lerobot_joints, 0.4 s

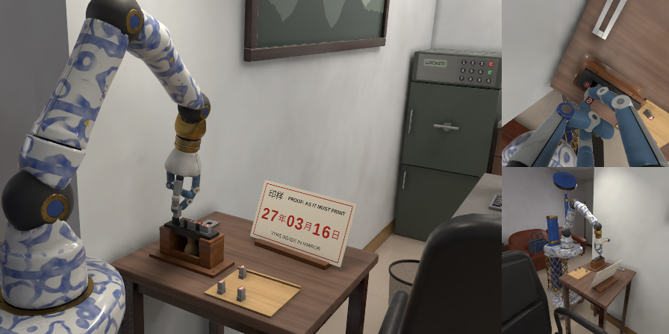R joints 16 24 13 110 10 47 84, 492 13 147, 3 21 -98, -10 -97 -22, 24, tips 0 29 102, 13 8 150, -13 7 149. Torso joints 532. Base. Camera -551 -672 608, 87 41 -28, 43 -90 3
{"j1.pos": 16.0, "j2.pos": 23.8, "j3.pos": 12.7, "j4.pos": 110.0, "j5.pos": 10.2, "j6.pos": 46.6, "j7.pos": 84.3, "grip.pos": 17, "thumb_x.pos": 0.0, "thumb_y.pos": 28.9, "thumb_z.pos": 101.9, "index_x.pos": 13.3, "index_y.pos": 7.8, "index_z.pos": 149.6, "middle_x.pos": -13.2, "middle_y.pos": 7.2, "middle_z.pos": 149.3, "t1.pos": 532.3, "forward.pos": 0.0, "left.pos": 0.0, "turn_left.pos": 0.0}

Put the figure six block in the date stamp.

{"j1.pos": 17.0, "j2.pos": 25.0, "j3.pos": 13.1, "j4.pos": 109.3, "j5.pos": 10.8, "j6.pos": 45.8, "j7.pos": 81.9, "grip.pos": 6, "thumb_x.pos": 0.0, "thumb_y.pos": 28.8, "thumb_z.pos": 101.9, "index_x.pos": 9.4, "index_y.pos": 7.3, "index_z.pos": 148.4, "middle_x.pos": -9.2, "middle_y.pos": 6.9, "middle_z.pos": 148.1, "t1.pos": 532.3, "forward.pos": 0.0, "left.pos": 0.0, "turn_left.pos": 0.0}
